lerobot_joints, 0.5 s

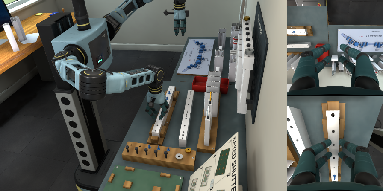R joints 99 43 -112 111 -90 72 66, 431 -147 81, 0 1 -100, -100 -1 0, 16, tips 19 -16 131, 19 16 131, -19 16 131, -19 -16 131. L joints 140 67 -126 99 -71 98 118, 448 365 290, 0 0 -100, -1 100 0, 22, tips 19 19 131, 19 -19 131, -19 -19 131, -19 19 131. Torso joints 655. Base. Camera 724 -1054 834, -30 77 -56, 95 30 -10
{"right_j1.pos": 98.5, "right_j2.pos": 43.2, "right_j3.pos": -112.2, "right_j4.pos": 111.1, "right_j5.pos": -90.2, "right_j6.pos": 72.0, "right_j7.pos": 66.3, "right_grip.pos": 15, "right_thumb_x.pos": 18.6, "right_thumb_y.pos": -16.3, "right_thumb_z.pos": 130.9, "right_index_x.pos": 18.6, "right_index_y.pos": 16.4, "right_index_z.pos": 130.6, "right_middle_x.pos": -18.6, "right_middle_y.pos": 16.1, "right_middle_z.pos": 131.3, "right_ring_x.pos": -18.6, "right_ring_y.pos": -16.0, "right_ring_z.pos": 130.6, "left_j1.pos": 139.6, "left_j2.pos": 66.9, "left_j3.pos": -125.7, "left_j4.pos": 98.7, "left_j5.pos": -70.9, "left_j6.pos": 98.0, "left_j7.pos": 117.8, "left_grip.pos": 19, "left_thumb_x.pos": 18.6, "left_thumb_y.pos": 19.0, "left_thumb_z.pos": 130.9, "left_index_x.pos": 18.6, "left_index_y.pos": -18.8, "left_index_z.pos": 131.1, "left_middle_x.pos": -18.6, "left_middle_y.pos": -19.1, "left_middle_z.pos": 131.1, "left_ring_x.pos": -18.6, "left_ring_y.pos": 18.9, "left_ring_z.pos": 131.1, "t1.pos": 655.4, "forward.pos": 0.0, "left.pos": 0.0, "turn_left.pos": 0.0}

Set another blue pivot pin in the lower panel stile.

{"right_j1.pos": 100.0, "right_j2.pos": 64.1, "right_j3.pos": -116.0, "right_j4.pos": 112.6, "right_j5.pos": -92.6, "right_j6.pos": 72.5, "right_j7.pos": 47.4, "right_grip.pos": 15, "right_thumb_x.pos": 18.6, "right_thumb_y.pos": -16.2, "right_thumb_z.pos": 130.9, "right_index_x.pos": 18.6, "right_index_y.pos": 17.0, "right_index_z.pos": 131.2, "right_middle_x.pos": -18.6, "right_middle_y.pos": 15.9, "right_middle_z.pos": 131.4, "right_ring_x.pos": -18.6, "right_ring_y.pos": -15.3, "right_ring_z.pos": 130.5, "left_j1.pos": 139.6, "left_j2.pos": 66.8, "left_j3.pos": -125.6, "left_j4.pos": 98.7, "left_j5.pos": -70.9, "left_j6.pos": 98.1, "left_j7.pos": 117.8, "left_grip.pos": 20, "left_thumb_x.pos": 18.6, "left_thumb_y.pos": 19.2, "left_thumb_z.pos": 131.0, "left_index_x.pos": 18.6, "left_index_y.pos": -19.5, "left_index_z.pos": 131.2, "left_middle_x.pos": -18.6, "left_middle_y.pos": -19.4, "left_middle_z.pos": 131.2, "left_ring_x.pos": -18.6, "left_ring_y.pos": 19.4, "left_ring_z.pos": 131.1, "t1.pos": 655.1, "forward.pos": -0.1, "left.pos": -0.1, "turn_left.pos": 0.0}
